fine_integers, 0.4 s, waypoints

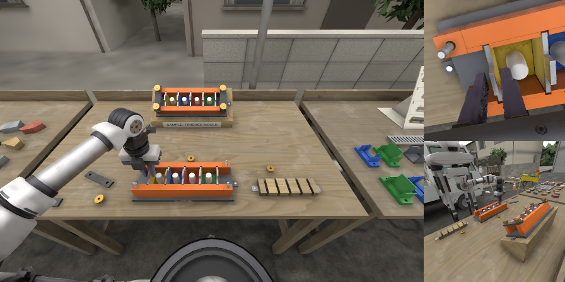R 585 221 78, -1 0 -100, 0 -100 0, 16. Base. Head 0 45. Camera 251 0 572, 71 0 -71, 0 -100 0
58530,22054,7816,-31414,-24,195,1632,0,0,0,5,7862

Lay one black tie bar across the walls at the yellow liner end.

58871,25826,11156,-31238,-3281,174,4188,1,9,1,1,7863
